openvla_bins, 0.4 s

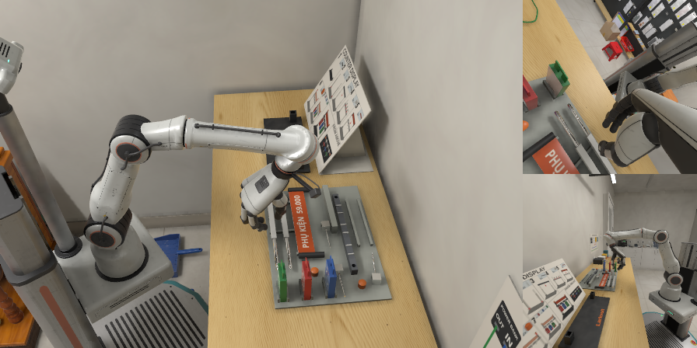R 24 129 1394, 17 50 85, -91 42 -6, 28, tips 22 42 177, 34 91 178, 9 91 178, -14 57 94, -30 56 84. Base. Camera 1168, -3 -73 -68

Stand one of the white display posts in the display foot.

135 130 147 133 147 172 52 128 128 128 128 128 128 128 128 128 128 128 128 128 128 128 128 128 128
